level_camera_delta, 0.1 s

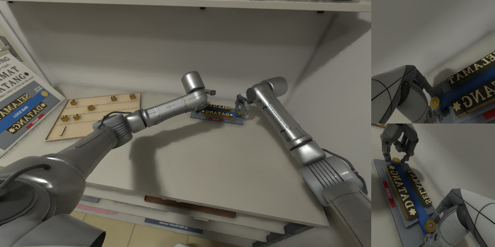R 281 535 610, 1 100 -1, -35 1 94, 18, tips 15 27 134, 16 75 135, 7 47 80, -11 43 71. L 54 533 655, 0 100 0, -9 0 -100, 18, tips 15 -26 134, 16 -75 135, 7 -47 80, -11 -44 71. Base. Head 18 45. Camera 1371, 0 71 70, 100 0 0

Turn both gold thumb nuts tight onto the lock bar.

R500499501501458501499t500499499i500500500m500500500r500501500 L500501500501476501499t500500500i500501500m500500500r499500499 B500500500
